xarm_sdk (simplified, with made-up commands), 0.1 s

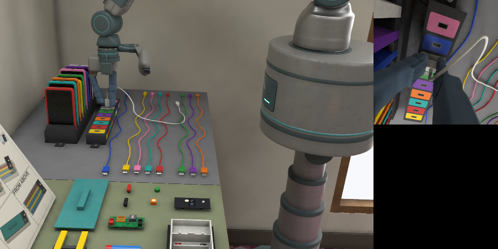R 640 -106 50, -1 7 -100, -100 1 1, 15. Base. Camera 444 1160 539, -4 -91 -40, -100 2 4
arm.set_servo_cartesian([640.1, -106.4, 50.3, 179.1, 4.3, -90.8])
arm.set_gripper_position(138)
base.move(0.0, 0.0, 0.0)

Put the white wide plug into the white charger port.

arm.set_servo_cartesian([638.4, -106.1, 35.7, 179.0, 4.3, -90.9])
arm.set_gripper_position(0)
base.move(0.1, -0.1, 0.0)
